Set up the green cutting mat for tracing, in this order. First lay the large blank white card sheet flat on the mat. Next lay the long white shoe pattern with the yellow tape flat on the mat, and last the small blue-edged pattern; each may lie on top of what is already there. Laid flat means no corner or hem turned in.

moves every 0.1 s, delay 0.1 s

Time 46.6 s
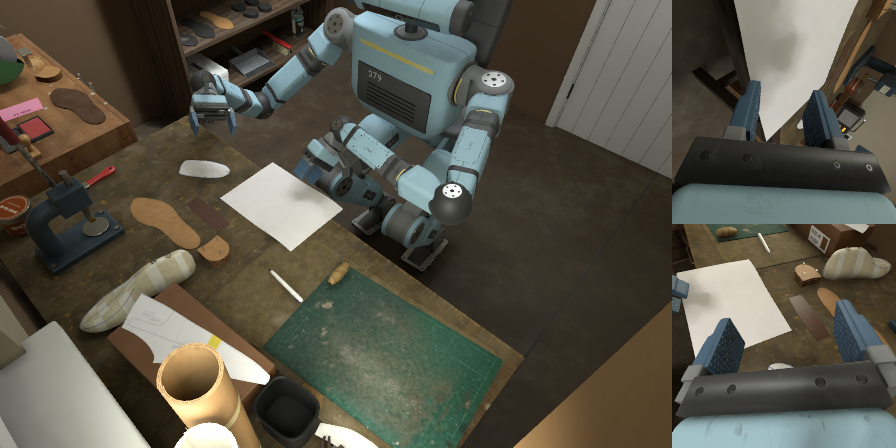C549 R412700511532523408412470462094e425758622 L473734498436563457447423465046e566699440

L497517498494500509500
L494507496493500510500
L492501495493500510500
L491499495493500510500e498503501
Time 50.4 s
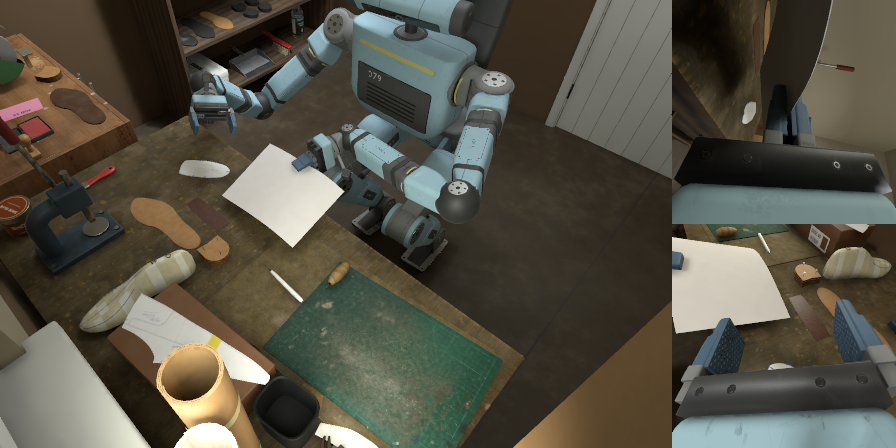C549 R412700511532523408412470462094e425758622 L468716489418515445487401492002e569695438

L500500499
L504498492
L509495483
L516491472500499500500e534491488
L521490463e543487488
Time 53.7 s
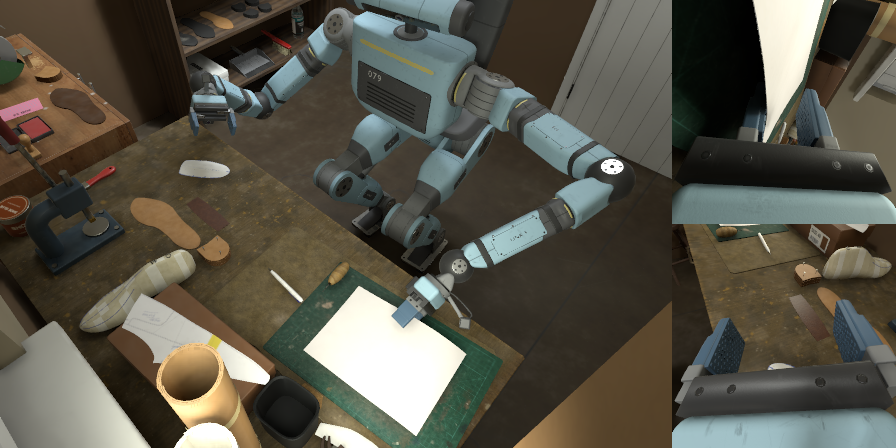C549 R412700511532523408412470462094e424758622 L533732378429545445465411473033e653680442

L500501500502500497500
L500501501504500495500e496491499
L501501501506499492500
L503502501508499490500e492486498
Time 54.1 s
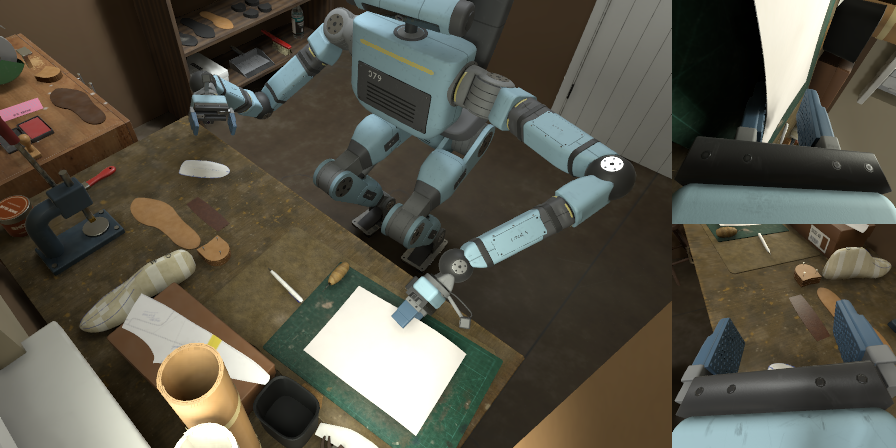C549 R412700511532523408412470462094e424758622 L533732378431549447461413470033e652678442

L503501502509500488500e492488498
L505503505510500487500e494494498
L513503512510500487500e506504502
L523502518509500489500e518511507
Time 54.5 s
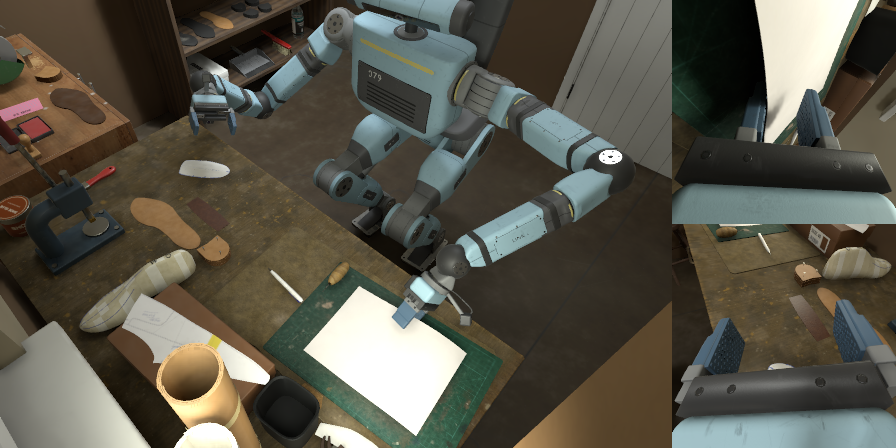C549 R412700511532523408412470462094e425757622 L535733380442567454447426459033e649673441

L523501518507500492500e519510508
L517501513504500495500
L509501507502500498500
hold
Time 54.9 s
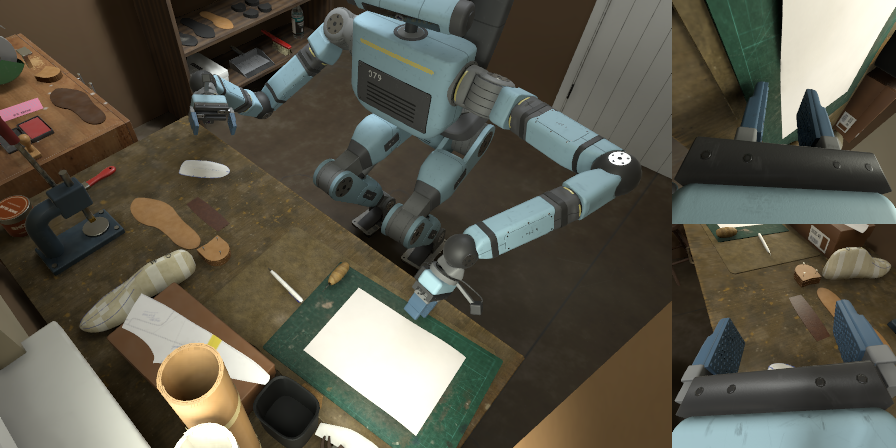C549 R412700511532523408412470462094e425757622 L544734387451578461438438452033e656677444

hold
hold
L500491500
L499480500
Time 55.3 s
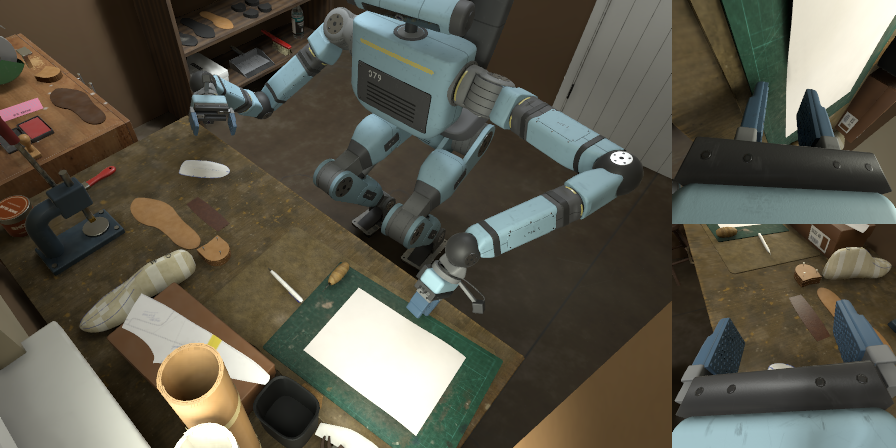C549 R412700511532523408412470462094e425758622 L544734387451579462438438451033e656677444

L496466499
L490459496499499501500
L477461491498497503500e481483493
L464469488497496504497e468480488
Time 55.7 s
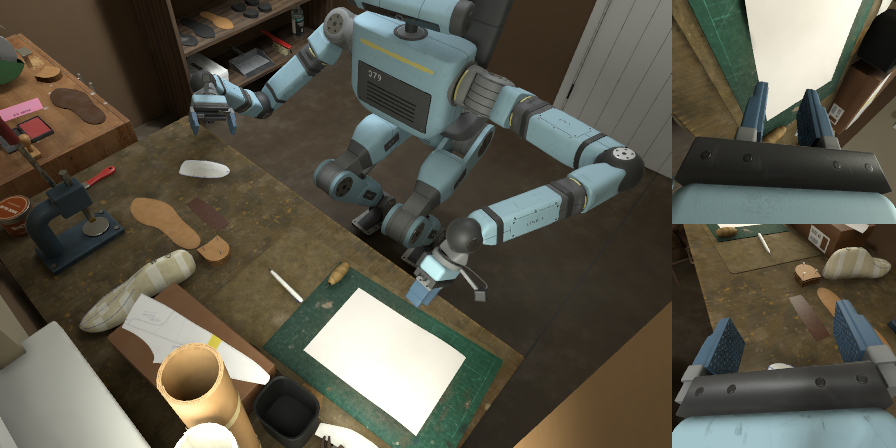C549 R412700511532523408412470462094e425758622 L541718386451577460440437451033e656675444

L455477485495496505500e461482486
L451485483494495506500e457485486
L450488482494494506500e454488487
L450488483495495505497e453490489
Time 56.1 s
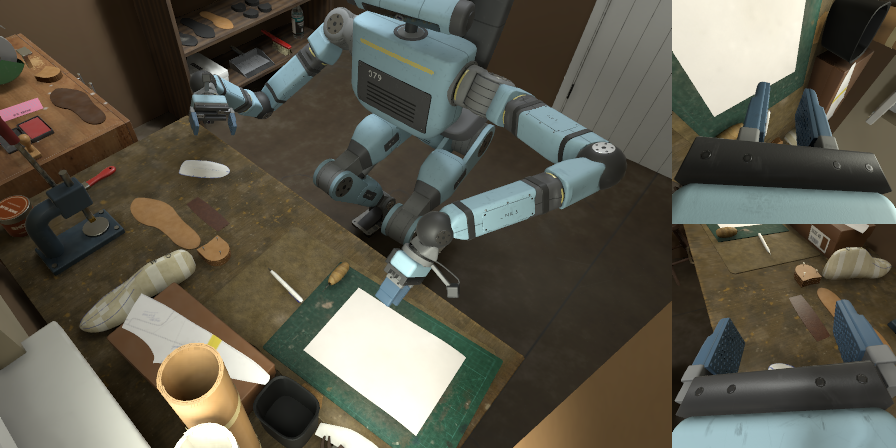C549 R412700511532523408412470462094e425758622 L521709379448571452448429452030e640667439

L451488483495495506500e452492491
L451490483494494506496e451494493
L450492483493494505500e449497495
L450493482493495505495e448500497
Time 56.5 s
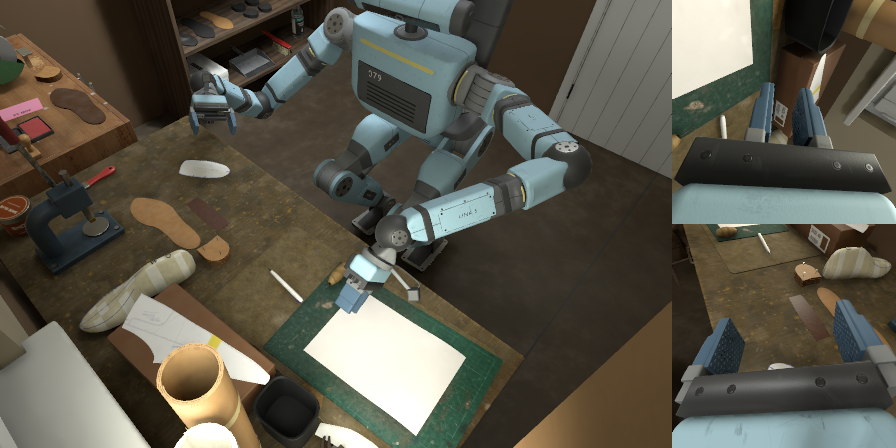C549 R412700511532523408412470462094e425758622 L499704372447563442458422454023e619663435

L449494482494495506500e447502500
L450495482494494506492
L450497483493494505500
L450498483493495504497
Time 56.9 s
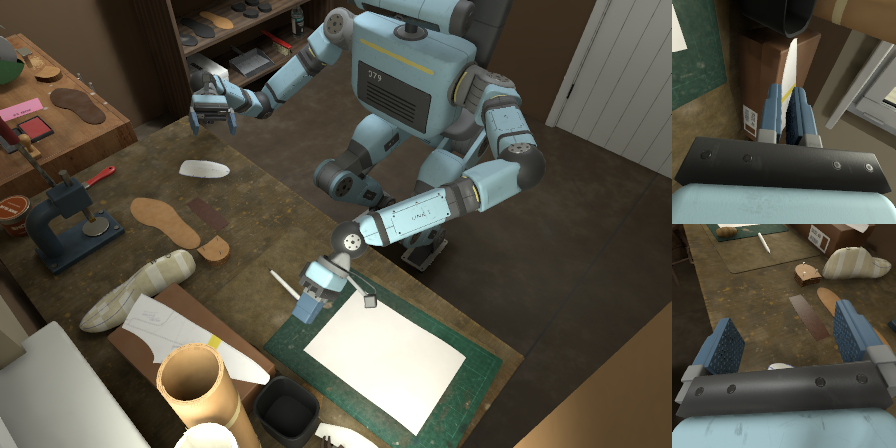C549 R412700511532523408412470462094e425758622 L477702364448553433468415458009e595664434

L451499483494495504500
L455499484494495504495e440515516
L465500488494496504500e452513516
L477500492496497503500
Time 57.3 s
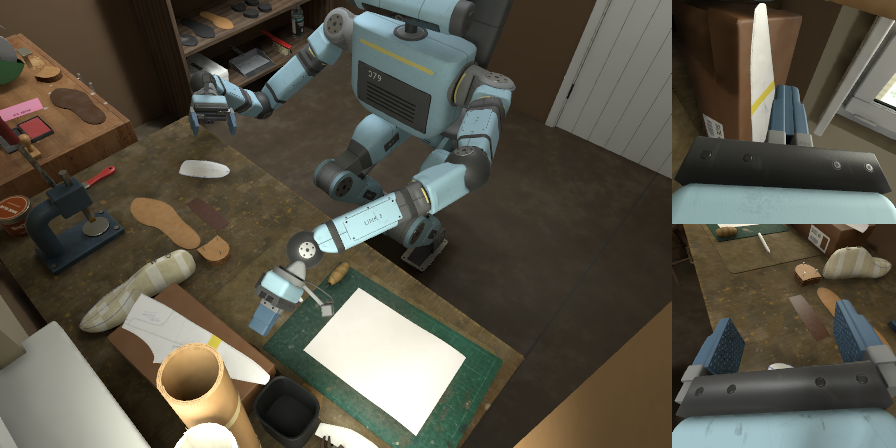C549 R412700511532523408412470462094e424758622 L457701357450544425476410464000e569670439

L490500495
L497500498
hold
hold
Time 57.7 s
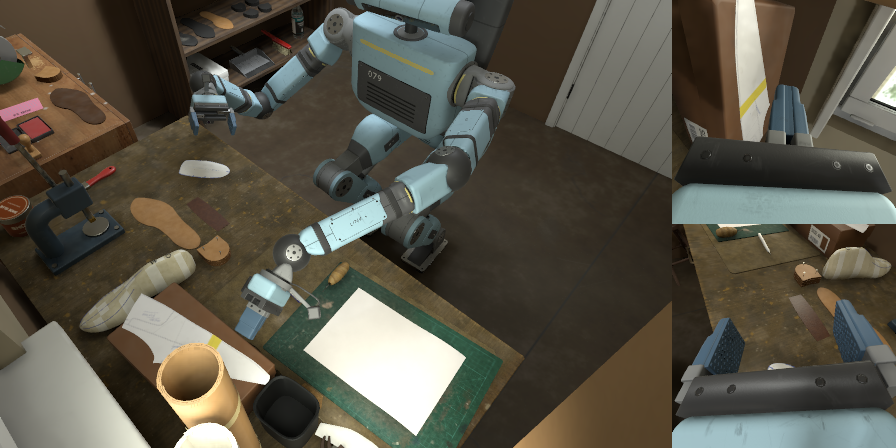C549 R412700511532523408412470462094e424758622 L452701355451541423478409465000e560673443

hold
hold
hold
L500500499
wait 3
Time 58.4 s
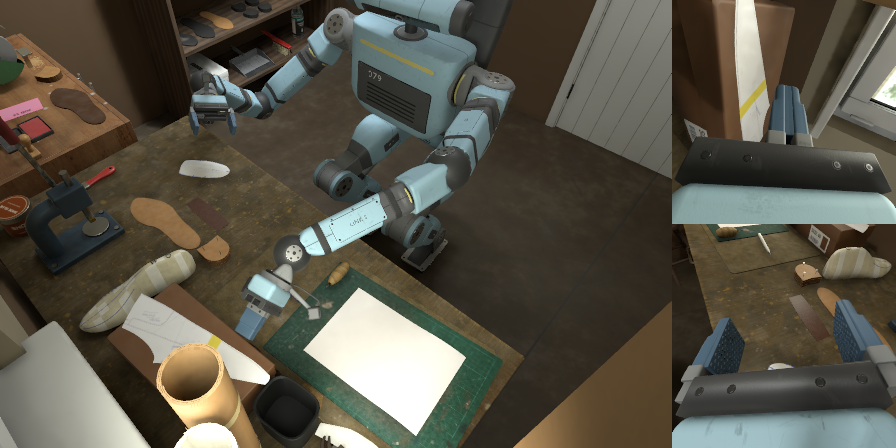C549 R412700511532523408412470462094e424758622 L452701355451541423478409465000e560673443

L498507495499500500500
L494515490
L490525486499500501500
L490528485
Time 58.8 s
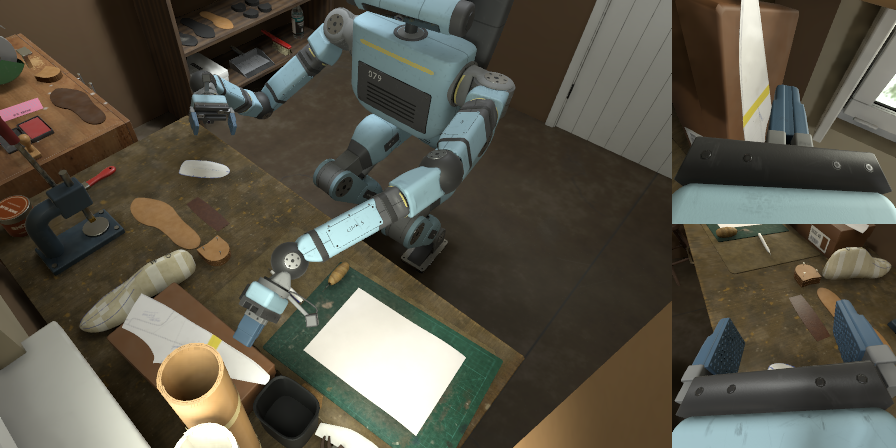C549 R412700511532523408412470462094e424758622 L451705352451540423478408466000e556677444

L494527490
L497521496
L499511499499502500500
L499504502500505500500
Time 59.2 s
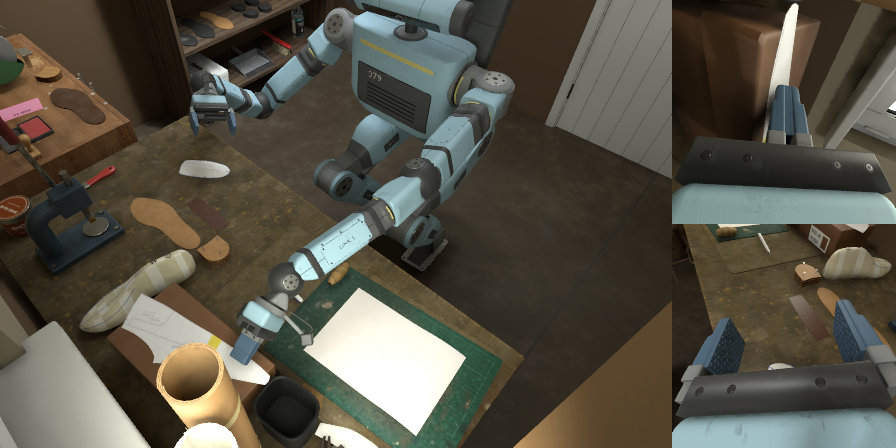C549 R412700511532523408412470462094e424758622 L448715348450539423479408467000e546688450

L499504502500507500500
L498505502500510500500
L498505503501511499500
L498505503501511499500
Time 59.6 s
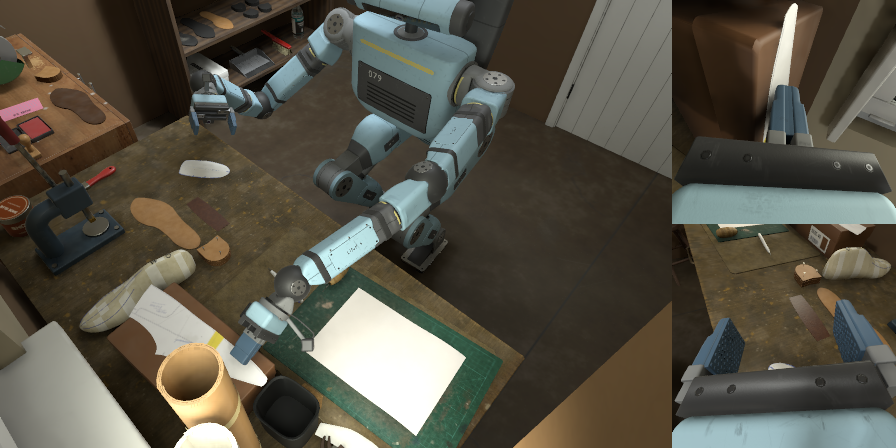C549 R412700512532523408412470463094e424758622 L448715349441538429476408471000e550688447

L498505503501511499500
L498505504501511500500
L499504504500511500500
L499504503500511499500
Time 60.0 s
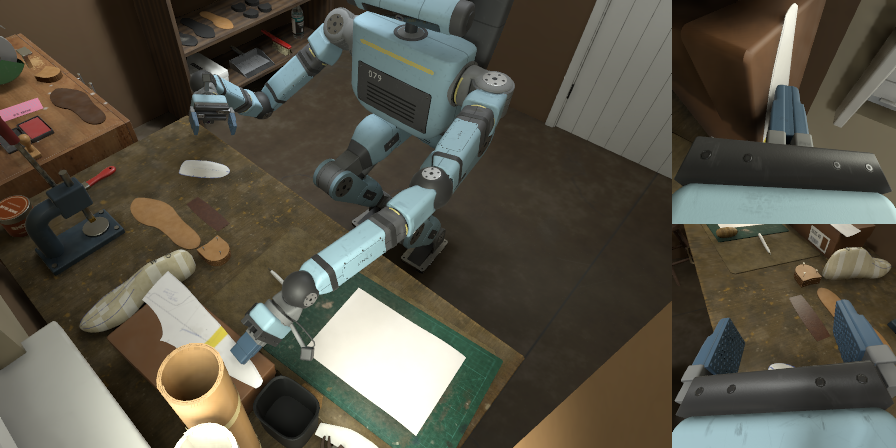C549 R412700512532523408412470462094e424758622 L448715350431538439471408475000e553691445

L499504503501509499500
L499504503501507499500
hold
hold
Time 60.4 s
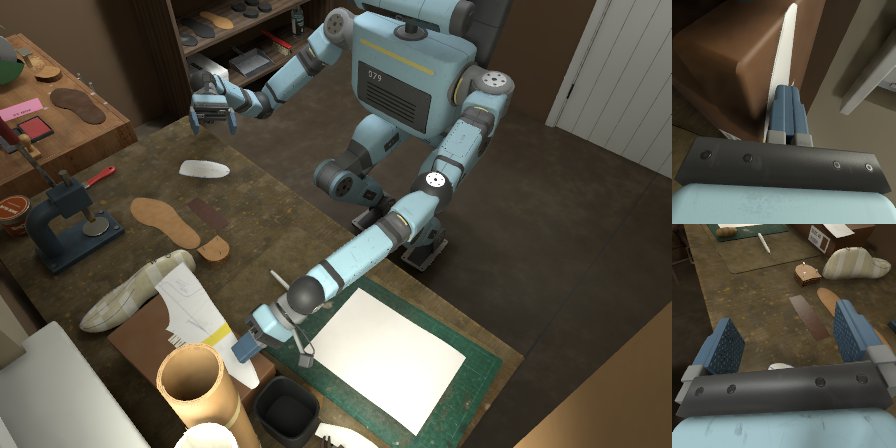C549 R412700511532523408412470462094e424758622 L447715351424539447468408478000e554694445

hold
L501496503501501499500
L502488507502501498510
Re500499500 L497480518503499496500e516474491
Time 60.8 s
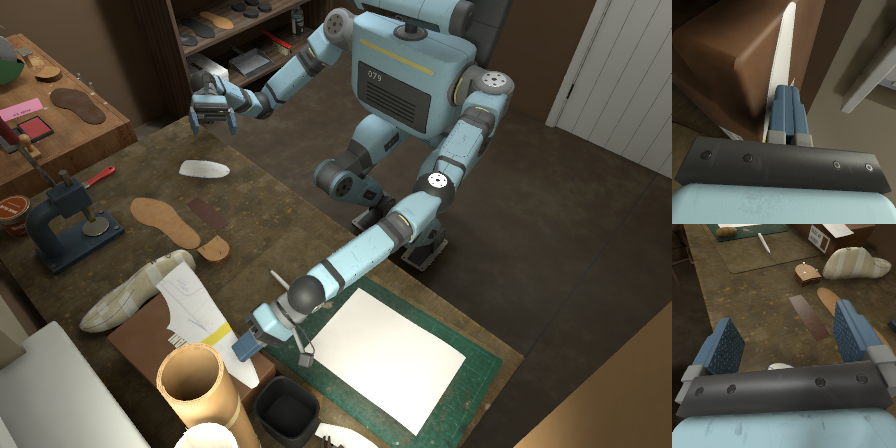C549 R412700511532523408412470462094e424758622 L448714352424540448467408477000e555694444

L489479530504498494516e510468494
L481485538504497494500e501470500
L476492540505496494512e491476506
L473493541505496494500e484478511
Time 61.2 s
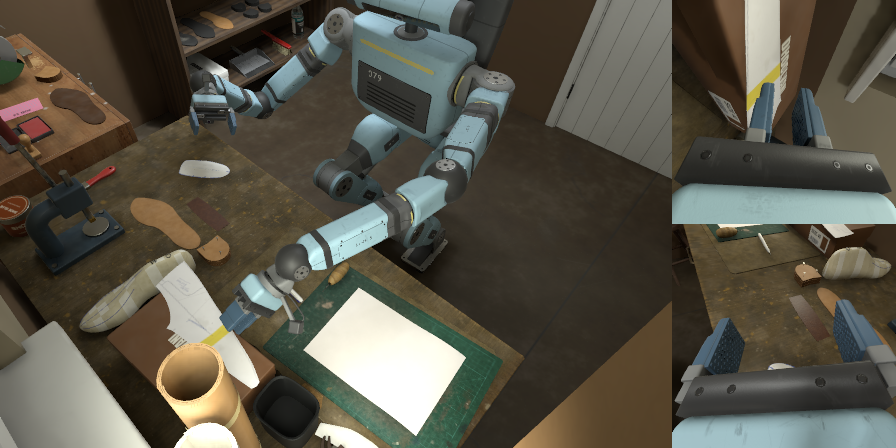C549 R412700511532523408412470462094e424758622 L442707365430548448461412471032e559682442

L472491542505496494511
L472493542505496494500
L472498541505496494500
L475509535505497494500
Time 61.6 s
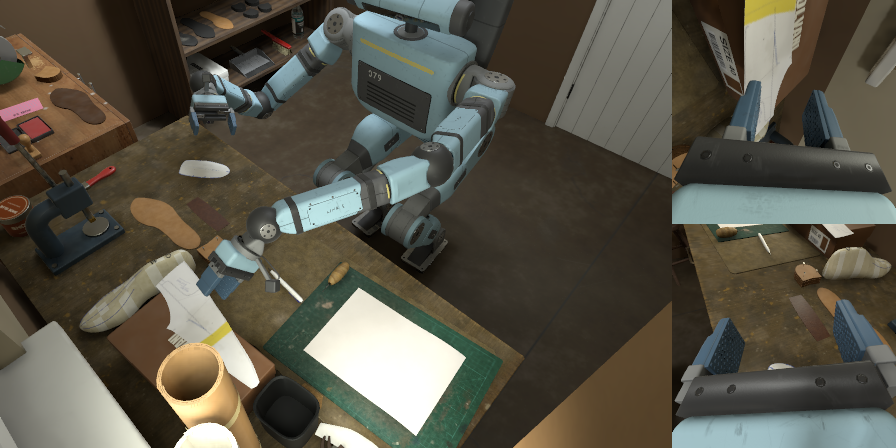C549 R412700511532523408412470462094e425757622 L430704383438558447456419462045e551674448

L479520527503499496500
L487529515500500500500e491508507
L496529505496500505503e501507496
L498520498493500508500
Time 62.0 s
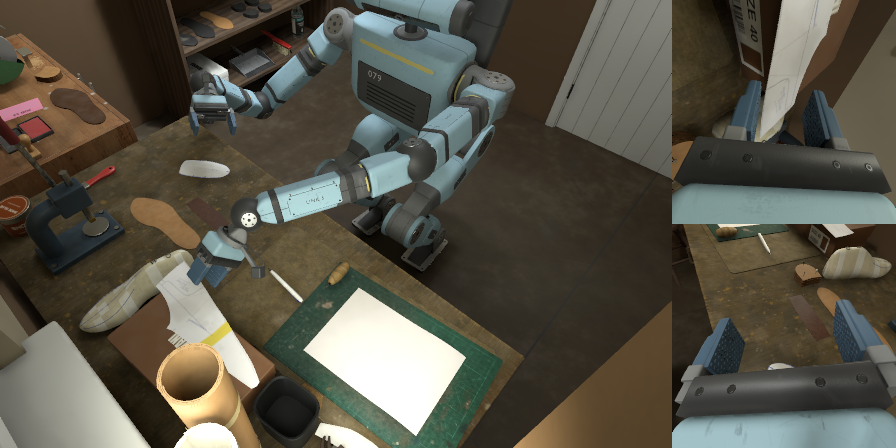C549 R412700511532523408412470462094e425758622 L422713393441561447454421460045e542676454

L497512496492500509500
L494504495491500510500
L493500494491500511500
L493499494491500510500
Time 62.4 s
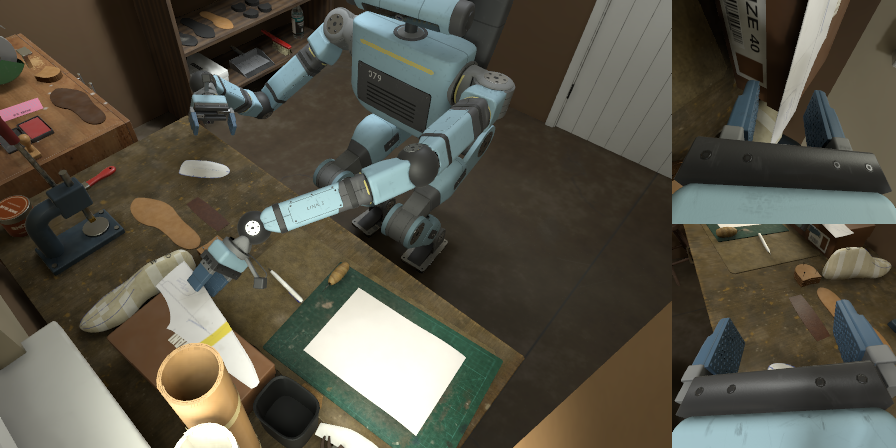C549 R412700511532523408412470462094e424758622 L420717391433545440467410470048e544679452

L494500495491500510500
L495499496493501508500
L496499497495501506500
hold
